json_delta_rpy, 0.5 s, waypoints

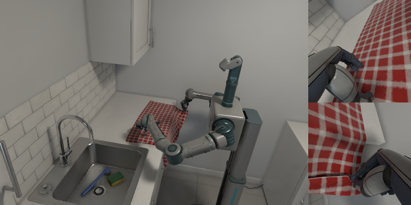R 278 -530 904, -26 -1 -97, 61 -77 -16, 0, tips 17 43 122, 26 49 119, 7 49 124, -8 28 65, -17 31 56. L 571 -87 933, 7 -13 -99, -53 83 -15, 60, tips 15 -10 122, 24 -85 123, 7 -85 123, -8 -32 78, -18 -32 70. Camera 317 1232 1881, 12 -88 -47, -98 -17 5

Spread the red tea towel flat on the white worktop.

{"right": {"position": {"x": 0.2, "y": 0.1, "z": 0.3}, "thumb": {"thumb_x": 2.8, "thumb_y": 30.5, "thumb_z": -17.7}, "index": {"index_x": -7.1, "index_y": -12.0, "index_z": -5.7}, "middle": {"middle_x": -2.9, "middle_y": -16.2, "middle_z": -9.6}, "ring": {"ring_x": -0.3, "ring_y": 0.2, "ring_z": 0.1}, "little": {"little_x": 0.6, "little_y": 0.0, "little_z": 0.7}}, "left": {"position": {"x": 0.0, "y": 0.0, "z": -6.0}, "thumb": {"thumb_x": 0.0, "thumb_y": 0.1, "thumb_z": 0.0}, "index": {"index_x": 0.3, "index_y": -0.3, "index_z": 0.5}, "ring": {"ring_x": -0.1, "ring_y": 0.4, "ring_z": -0.7}, "little": {"little_x": 0.0, "little_y": 0.3, "little_z": -0.4}}}
